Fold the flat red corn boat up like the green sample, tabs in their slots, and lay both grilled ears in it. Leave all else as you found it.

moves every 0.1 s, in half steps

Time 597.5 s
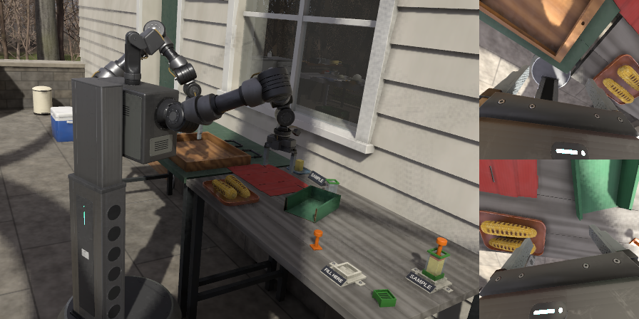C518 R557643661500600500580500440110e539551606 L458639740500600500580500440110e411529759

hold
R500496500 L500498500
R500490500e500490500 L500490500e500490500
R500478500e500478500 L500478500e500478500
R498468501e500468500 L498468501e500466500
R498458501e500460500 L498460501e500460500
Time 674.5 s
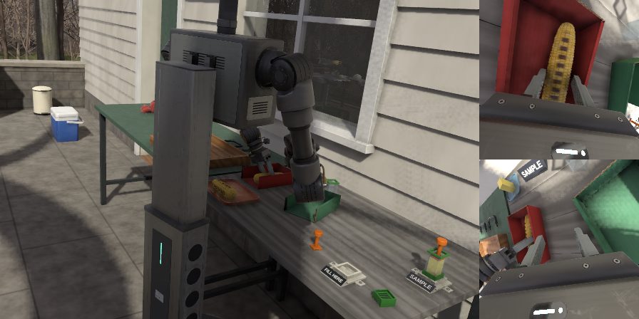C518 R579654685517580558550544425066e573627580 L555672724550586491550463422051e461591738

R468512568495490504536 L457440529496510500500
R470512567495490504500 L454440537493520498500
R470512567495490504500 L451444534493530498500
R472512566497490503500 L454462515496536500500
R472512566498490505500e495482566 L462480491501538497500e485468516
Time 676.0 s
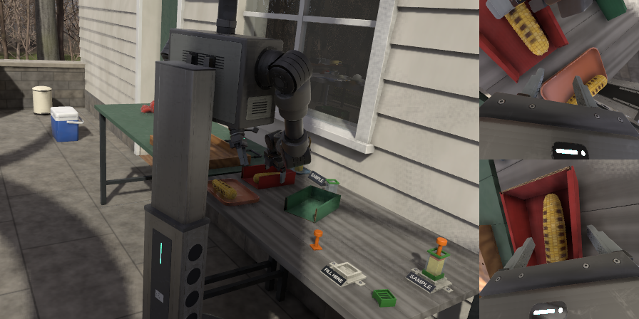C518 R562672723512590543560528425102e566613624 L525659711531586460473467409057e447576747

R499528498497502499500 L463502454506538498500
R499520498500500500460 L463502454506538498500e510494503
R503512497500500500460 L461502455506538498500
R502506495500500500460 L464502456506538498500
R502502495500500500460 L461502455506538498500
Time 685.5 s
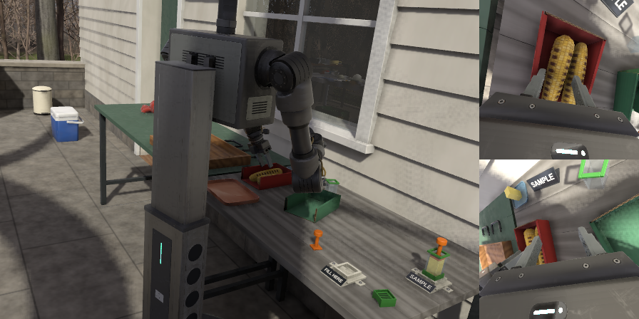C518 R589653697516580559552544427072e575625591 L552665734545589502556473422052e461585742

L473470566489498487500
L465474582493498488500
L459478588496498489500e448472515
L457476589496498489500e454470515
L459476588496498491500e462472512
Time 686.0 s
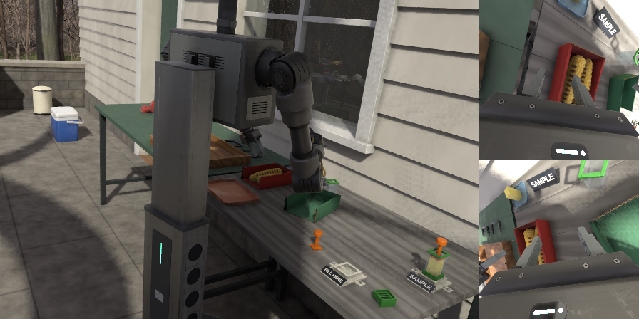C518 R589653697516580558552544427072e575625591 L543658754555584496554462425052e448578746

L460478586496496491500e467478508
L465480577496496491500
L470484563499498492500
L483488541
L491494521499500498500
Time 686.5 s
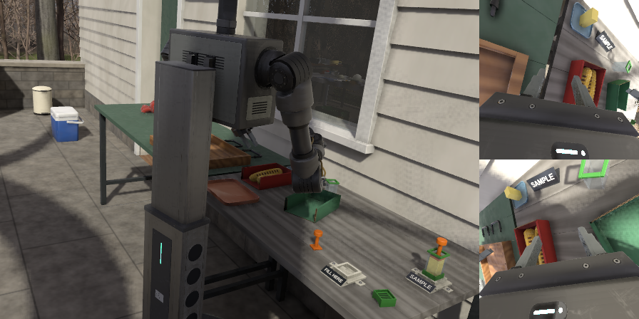C518 R589653697516580558552544427072e574625592 L535654771560580496552457427052e443574748

L498498507
hold
hold
hold
hold
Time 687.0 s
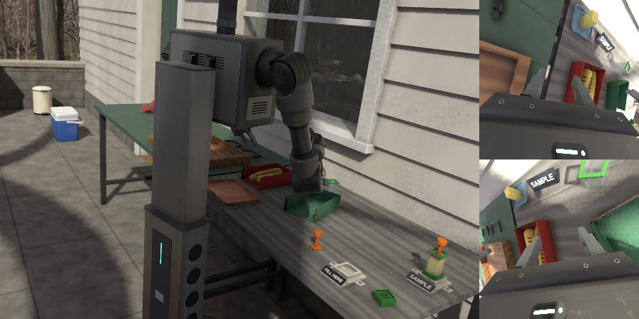C518 R589653697516580558552544427072e574625592 L535653772561579495552456427052e443574748

hold
hold
hold
hold
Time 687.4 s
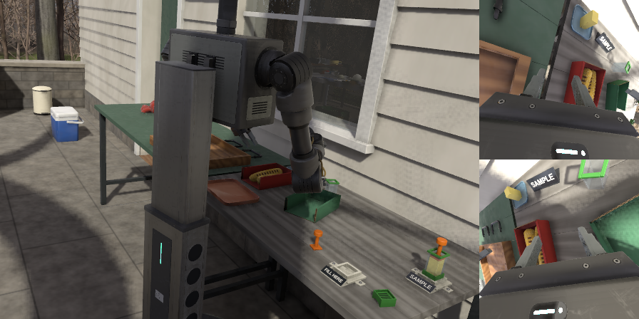C518 R589653697516580558552544427072e574625592 L535653772561579495552456427052e443574748

hold
hold
hold
L500498500
done
